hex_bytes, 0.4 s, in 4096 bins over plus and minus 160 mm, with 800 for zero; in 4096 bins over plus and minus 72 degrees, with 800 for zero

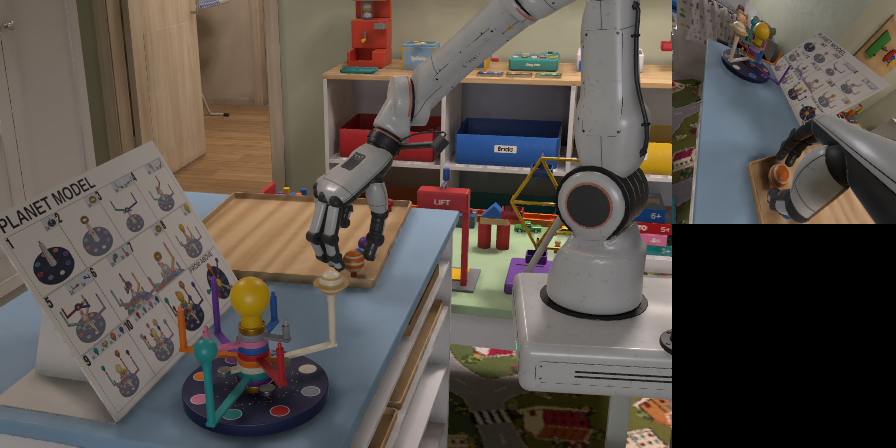R 18 544 1381, 0 100 -1, -86 -1 -51, 48, tips 21 31 176, 33 101 178, 9 101 178, -14 57 94, -30 55 84. Base. Camera 590, -1 33 94, 100 2 0

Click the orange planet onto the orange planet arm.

800800800800800800BB780684D80080079F8007FF7A5801800800800800800800800800800
